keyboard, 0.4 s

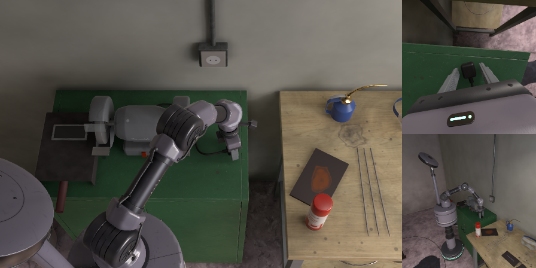R 43 1726 855, 7 100 2, 27 0 -96, 58. Camera 1763, -3 88 47, 100 4 0

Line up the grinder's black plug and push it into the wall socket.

> f1 x40
